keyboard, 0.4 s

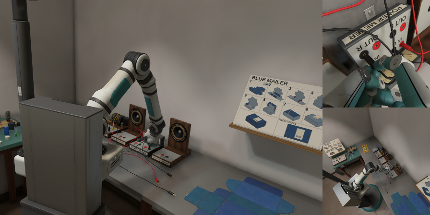R -10 700 1437, -14 77 63, 39 -54 75, 21, tips 0 24 110, 8 -4 143, -16 -19 81, -6 6 143, -16 -5 147. Base. Camera 787, 3 30 95, 100 -9 0

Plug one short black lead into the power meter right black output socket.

> d1 f13 s3 x2
